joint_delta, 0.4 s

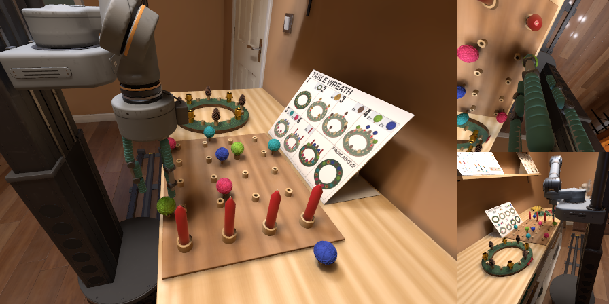R joints -29 111 51 104 -8 29 -66, 251 -294 127, 0 1 -100, -39 -92 -1, 61. Torso joints 891. Base. Camera 309 -669 457, 20 80 -56, 97 -23 3

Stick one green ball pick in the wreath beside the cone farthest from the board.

R497504546491517451515500 B500500500
